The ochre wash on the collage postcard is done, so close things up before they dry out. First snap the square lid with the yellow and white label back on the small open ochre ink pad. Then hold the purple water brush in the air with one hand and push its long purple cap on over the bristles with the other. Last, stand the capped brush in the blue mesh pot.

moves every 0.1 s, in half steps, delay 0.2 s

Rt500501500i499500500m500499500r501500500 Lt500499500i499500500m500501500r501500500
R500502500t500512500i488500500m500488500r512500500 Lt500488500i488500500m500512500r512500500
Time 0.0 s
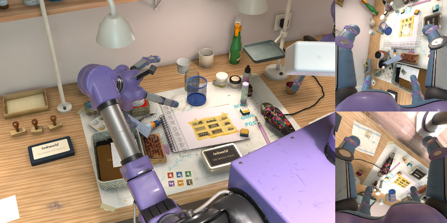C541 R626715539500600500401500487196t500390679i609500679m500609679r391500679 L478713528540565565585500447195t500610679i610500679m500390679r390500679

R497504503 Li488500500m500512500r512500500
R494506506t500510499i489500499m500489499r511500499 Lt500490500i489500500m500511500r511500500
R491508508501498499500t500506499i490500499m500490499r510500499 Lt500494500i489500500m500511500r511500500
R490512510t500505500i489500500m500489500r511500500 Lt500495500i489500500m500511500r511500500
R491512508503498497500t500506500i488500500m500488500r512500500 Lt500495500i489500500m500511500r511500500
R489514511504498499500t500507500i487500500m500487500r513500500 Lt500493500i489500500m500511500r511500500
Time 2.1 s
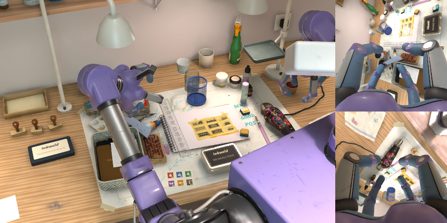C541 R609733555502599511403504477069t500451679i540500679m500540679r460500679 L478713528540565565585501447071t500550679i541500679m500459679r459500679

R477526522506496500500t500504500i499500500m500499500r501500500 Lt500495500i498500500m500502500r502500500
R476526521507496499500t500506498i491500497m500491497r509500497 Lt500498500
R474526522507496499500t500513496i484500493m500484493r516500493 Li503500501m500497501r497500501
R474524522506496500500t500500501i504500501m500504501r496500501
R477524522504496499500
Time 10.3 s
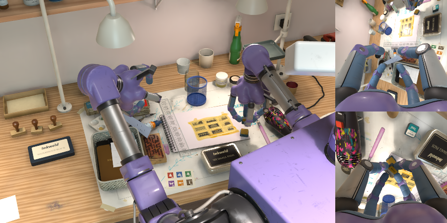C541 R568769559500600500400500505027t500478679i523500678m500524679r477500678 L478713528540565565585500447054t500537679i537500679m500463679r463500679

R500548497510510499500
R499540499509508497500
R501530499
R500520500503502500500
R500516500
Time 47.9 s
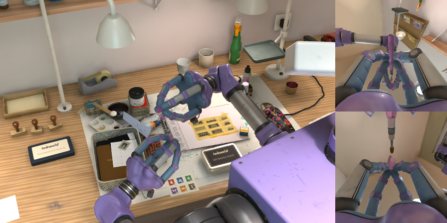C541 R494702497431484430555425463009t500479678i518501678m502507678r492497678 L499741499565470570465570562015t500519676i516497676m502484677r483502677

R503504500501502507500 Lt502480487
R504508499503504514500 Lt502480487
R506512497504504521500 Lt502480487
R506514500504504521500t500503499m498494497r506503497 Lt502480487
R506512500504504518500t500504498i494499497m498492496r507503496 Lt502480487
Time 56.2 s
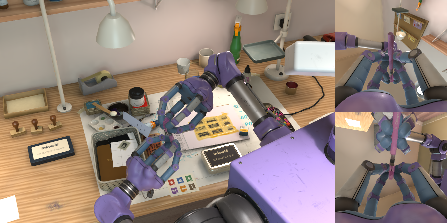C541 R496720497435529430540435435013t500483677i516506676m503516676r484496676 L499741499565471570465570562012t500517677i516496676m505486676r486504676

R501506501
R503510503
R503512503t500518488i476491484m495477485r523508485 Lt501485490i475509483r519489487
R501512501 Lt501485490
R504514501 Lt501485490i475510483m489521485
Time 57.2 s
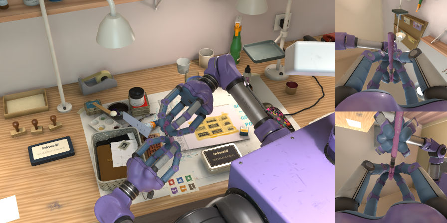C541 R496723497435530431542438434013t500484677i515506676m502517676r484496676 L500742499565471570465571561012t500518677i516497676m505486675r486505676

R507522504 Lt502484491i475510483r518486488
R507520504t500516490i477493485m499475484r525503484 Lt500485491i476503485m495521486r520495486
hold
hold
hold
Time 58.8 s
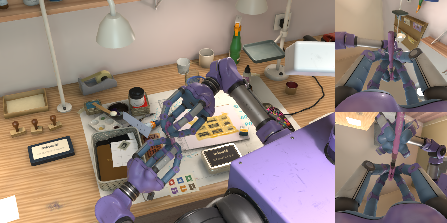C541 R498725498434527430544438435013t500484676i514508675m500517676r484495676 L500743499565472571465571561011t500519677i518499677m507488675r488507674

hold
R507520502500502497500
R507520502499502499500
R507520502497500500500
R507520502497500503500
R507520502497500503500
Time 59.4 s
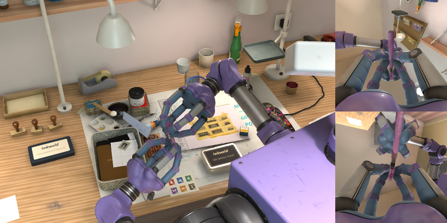C541 R498725498433526430544438435013t500485676i514508675m500517676r485495676 L500743499565472571465571561010t500519677i518499677m507489674r489507674

R507520502496500501500
R507520502497500500500
R507520502497500500500
hold
hold
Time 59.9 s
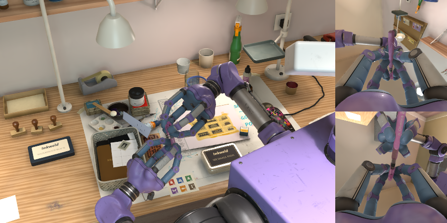C541 R498725498432520429548439437013t500485676i513509675m500517676r485495676 L500743499565472571464571561010t500519677i518499678m507489674r489507674

hold
R506518500503500497500
R507520499504500499500
R507520499506500500500
R508520500507500502500
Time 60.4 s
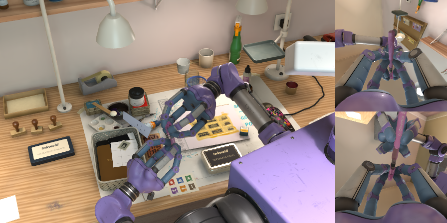C541 R498725498432519429549440437013t500485676i513509675m500517676r484495676 L500743499565472571464571561010t500519677i518499678m507489674r489507674

R507520502507498502500
R508520500507498502500
R507520499506500500500
R506520500504500499500
hold
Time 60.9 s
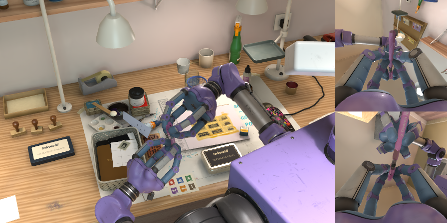C541 R498726498432520430552446434012t500485676i512509674m499517676r484494676 L500743499565472571464571561010t500519677i518500678m508489674r490507673

R507518502501500499500
hold
hold
R504514501497502494500
R504510501493506490500t500511493i485496490m501481489r518504489
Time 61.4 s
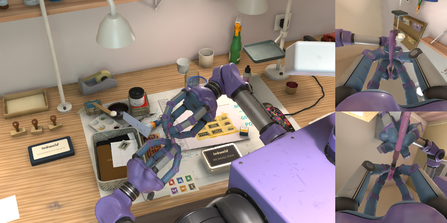C541 R499726498431520430553447433012t500485676i512509674m499517676r484494676 L500743499565472571464571561010t500519677i519500678m508490674r490507673

R504502501489510489500t500504498i494498497m500493497r506502497
R504496501485512487500t500499500i501500500m500501500r499500500
R504492501482512487500t500497500i503500500m499503500r497500500
R503490500483512488500t500495499i504500499m499504499r495500499
R501488499487510493500t500493500i508496502m500506500r492503501
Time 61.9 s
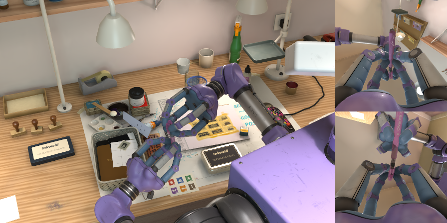C541 R499724498428519433544438435017t500483677i514510675m500519677r483494676 L500742499565471570465571561010t500519677i518499678m507489674r490506673

R500490500490508496500t500492501i509493503m500508501r492505502
Rt500493502i508493504m500505502r495504503
Rt500495502i505495503m500502502r498503502
Rt500498501i502497501m501501501r499502501
Rt500507497i491498496m501491496r509501496
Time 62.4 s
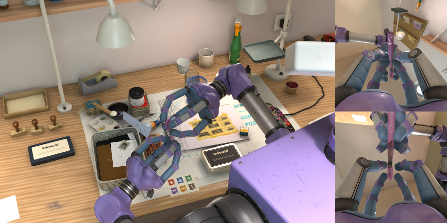C541 R499721498424517437536430438036t500472678i524503678m499527678r474498678 L499741499565471570465570562010t500518677i518498677m506488674r490506673

Rt500505500i496499500m500495500r504501500
Rt500501501m500497501r503500501 Li475504484m495520486
Rt500497501i503500502m500499502r498500502
Ri503500501m500496501r497500501
Rt500498500m500495500
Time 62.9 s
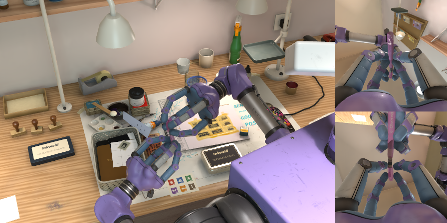C541 R499721498424517437536430438029t500474679i521500678m500523679r478500679 L499741499565471570465570562010t500518677i518498677m506488674r489506673

Rm500495500
Rm500494500
Rm500494500
Rm500494500
Rt500502500i497500499m500496498r503500499
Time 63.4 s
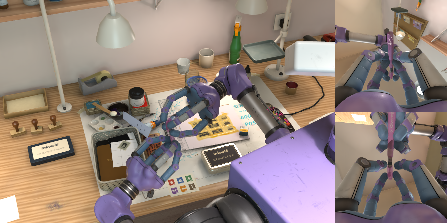C541 R499721498424517437536430438026t500472679i524500679m500517679r475500679 L499741499565471570465571562010t500518677i518498677m506488674r489506673

Rt500510496i486500493m500486491r515501493 Li475505484m496520486r518494488
Rt500517491i476500486m500476483r525501486
Rt500519489i474500483m499471479r529501482
Rt500515491i480500487m497474481r523502485
Rt500514493i481500488m499476484r519503489
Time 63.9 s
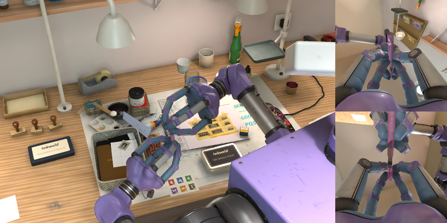C541 R498721498424517437536430438013t500477677i515500675m502510677r481499676 L499741499565471570465571562010t500518677i518498677m506488674r490506673

Rt500513493r517504490
Rm500476483
Rt500512493i481499488m500476482 Lt499486492m497520486
Rt500506497i490500495m500487492r509502495 Lt499488493i479505487m497516489r515493490
Rt500501500i499500500m500499500r501500500 Lt499490495i481505489m497514491r512493492
Rt500498500i502500500m500502500r498500500 Lt499491495i483505490m497512492r511493493
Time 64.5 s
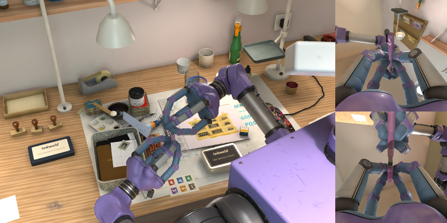C541 R498721498424517437536430438007t500481675i513501674m500507676r486497674 L499741499565471570465571561010t500518677i518498677m506489674r490506673

Rt500496499i504500499m500504499r497500499 Lt499492496i484505491m497511493r510493494
Rt500497499 Lt499492496i485505491r509493494
Lt499493496i485505492m498511493r509494495
Rr499500500 Lt499493496i486505492r508494495
Lt499493496m498510494
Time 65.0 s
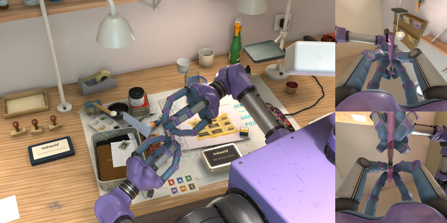C541 R499721498424517437536430438016t500476675i517501674m500512676r482497675 L499741499565471570465571562010t500519677i518499678m507488674r489505674

Lt499493496
hold
Lt499493496i487505492
hold
R501502501497498500500
R504506504496498501500 Lt499494496i487506493m498509494r507494495
R506512509494496503500
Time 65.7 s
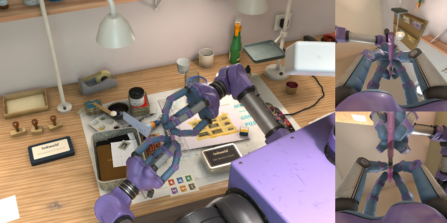C541 R499721498424517437536430438017t500476675i518501674m500512676r481497675 L499741499565471570465571562011t500519677i519499678m507488674r489505674

R507516510491494506500 Lt499494497
R505520511489492505500m500499500 Lt499493497
R508520511490492504500 Lt499493497m498508495
R507516510493494504500i499498500m500497499 Lt499493497i487505494m493506497r509494495
R506512509493496504500r502500499
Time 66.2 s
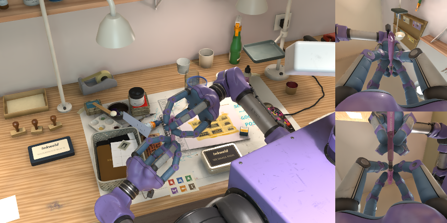C541 R500724500427509432542427445019t500476675i518502674m500514677r480497675 L499741499565471571465571561011t500519677i519499677m507489674r489506674

R504510504m500495497
Rm500494497
Rr504501498 Lt499493496i488506493m496507496r510493494
Rm499495497
Rm499495497
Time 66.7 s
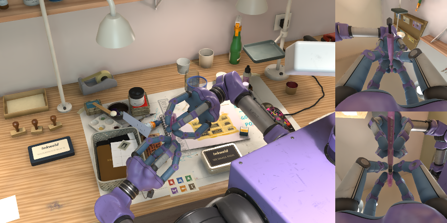C541 R501727502429504429545426450019t500476675i518501674m501514677r479497675 L499741499565471571465571561012t500519678i518499678m505488675r488506674

Rt500489502i512498503m499516499r492502501
Rt500485503i517498504m498521500r487503502 Lt499493496
Rt500488503i517499504m498524501r485504503 Lt499493496m496508495
Rt500499502i508500503m500512503r491501503 Lt499493496
Ri502501501m501503502 Lt499493496m497508495
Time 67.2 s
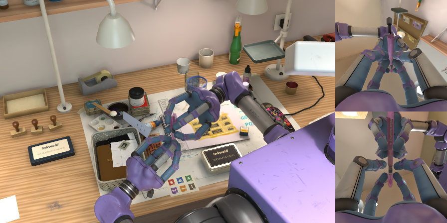C541 R501727502429504429545426450038t500467677i527499676m500524676r474499676 L499741499565471570465571562012t500519678i518499678m505488675r488506674

Rt500503500m501499502r500499501 Lt499493496
R500500503497500503500 Lt498493496r510493493
R503502506493500504500 Lt498493496
R504504507490500507500 Lt498493496
R506506509486500511500 Lt498493497i488506494
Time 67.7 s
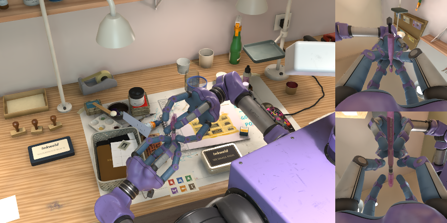C541 R501727502429503429546426451050t500465679i535500679m500535679r465500679 L499741499565470570465571562012t500519677i519499678m506488675r488506674

R506506509486502511500 Lt498493497
R506504506489502508500 Lt498493497
R504502504493500504500 Lt498493496r510494494
R501502501497500503500 Lt498493496
R500500500 Lt498493496
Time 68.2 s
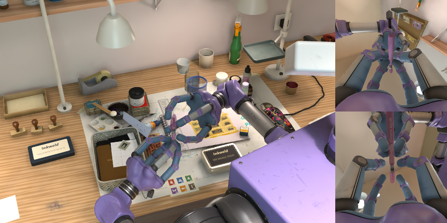C541 R502728504429490430551425459050t500466679i535500679m500535679r466500679 L499741499565471570465571562012t500519678i519499678m506488675r488505674

Lt498493496
Lt498493496
R500498500501500499500t500505500i490500500m500495500r505500500 Lt498493496
R499498496507500499500 Lt498493496
R500498494511500497500t500505500i495500500m500494500r505500500 Lt498493496
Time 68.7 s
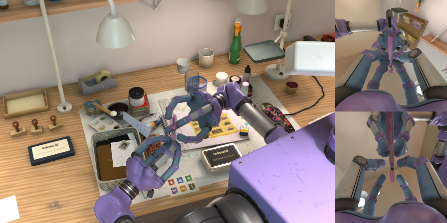C541 R503728504429488430552425460050t500466679i535500679m500535679r466500679 L499741499565471570465571562012t500519678i519499678m506488675r488505674

R499498493511500497500t500505500i496500500m500494500r505500500 Lt498493496
R499496496507500499500t500505500i498500500m500494500r505500500 Lt498493496
Rt500503499i494500498m500495498r505500498 Lt498493496r510495494
Rt500501500i499500500m500498500r501500500 Lt498493496
Rt500505500i495500500m500495500r505500500 Lt498493496m497508495
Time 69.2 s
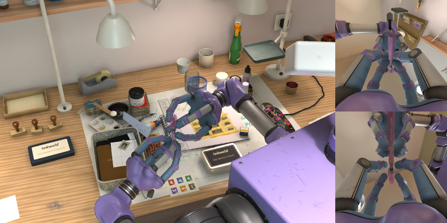C541 R502727503429494430551427454034t500474679i526500679m500527679r473500679 L499741499565471570465571562012t500519678i519499678m506488675r489505674

Rt500504501r503500501 Lt498493496
Rt500505500i495500500m500495500r505500500 Lt498493496
Rt500501499i499500499m500498499r502500499 Lt498493496
Rt500504497i493500496m500493496r507500496 Lt498493496
Rt500508495i488500493m500487493r512501493 Lt498493496
